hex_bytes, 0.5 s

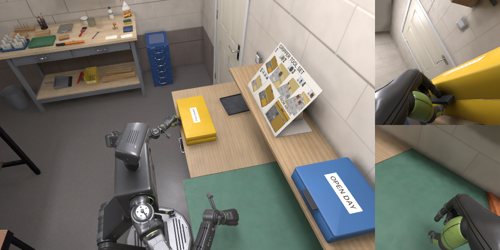R 138 1265 521, -4 98 20, 98 0 20, 11, tips 15 28 124, 15 65 125, 6 43 74, -10 40 66, -21 39 60. L -141 1339 1290, 56 65 51, -34 75 -57, 6, tips 15 -32 125, 15 -61 126, 6 -44 74, -10 -40 66, -22 -39 60. Base. Camera 1397, -4 73 68, 100 6 0

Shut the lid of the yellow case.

7FA7FD7FF800800800DAF7FE7E07FF8048268008008008008008008008008008007F48108007F28227ECED48048207F27F87C17FE800800800800800800800800800800800800
